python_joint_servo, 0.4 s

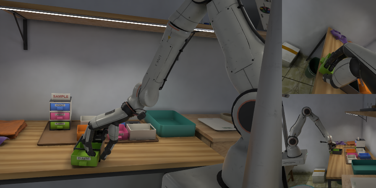R joints -14 25 125 78 41 -147, 512 267 44, 6 12 -99, 33 94 13, 17, tips 21 48 177, 33 86 178, 9 86 178, -14 55 90, -31 57 78. Torso joints 507. Base. Camera -260 461 421, 90 -41 -17, -40 -91 7
arm.servo_j([-0.247, 0.436, 2.179, 1.364, 0.717, -2.558])
arm.gripper.move(0.017)
arm.move_thumb(0.021, 0.048, 0.177)
arm.move_index(0.033, 0.086, 0.178)
arm.move_middle(0.009, 0.086, 0.178)
arm.move_ring(-0.014, 0.055, 0.090)
arm.move_little(-0.031, 0.057, 0.078)
torso.move(0.507)
base.move(0.000, 0.000, 0.000)

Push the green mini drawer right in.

arm.servo_j([-0.248, 0.413, 2.182, 1.338, 0.717, -2.524])
arm.gripper.move(0.018)
arm.move_thumb(0.022, 0.047, 0.177)
arm.move_index(0.034, 0.086, 0.178)
arm.move_ring(-0.014, 0.057, 0.093)
arm.move_little(-0.030, 0.056, 0.084)
